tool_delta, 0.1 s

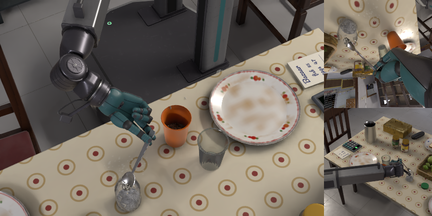R -34 1051 627, 69 3 -72, 40 82 42, 0, tips 15 42 122, 24 56 121, 7 51 122, -8 29 64, -17 31 57. Camera 1243, 0 83 56, 100 0 0

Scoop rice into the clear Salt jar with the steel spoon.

R517464507504508535500t503540472i497486495m496475482r500500498l501500501
